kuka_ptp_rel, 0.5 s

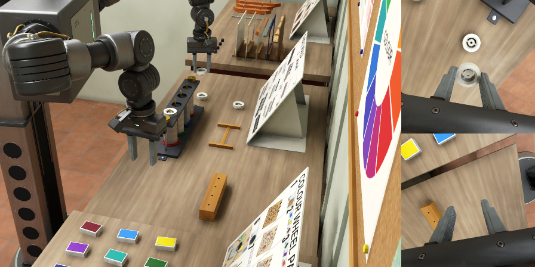R joints 129 61 -123 133 -79 14 85, 381 -391 182, 0 0 -100, -96 29 0, 44. L joints 109 48 -117 117 -73 5 -105, 463 333 110, 1 0 -100, -99 -13 -1, 39. Torso joints 720. Base. Camera 600 -1370 860, -7 85 -52, 100 9 2

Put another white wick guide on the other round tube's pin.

R: PTP_REL {A1 -0.04, A2 -0.04, A3 0.00, A4 -0.07, A5 0.02, A6 0.00, A7 -0.03}
L: PTP_REL {A1 7.34, A2 -14.55, A3 4.77, A4 8.84, A5 2.21, A6 7.88, A7 32.50}
L: GRIP(29.0)
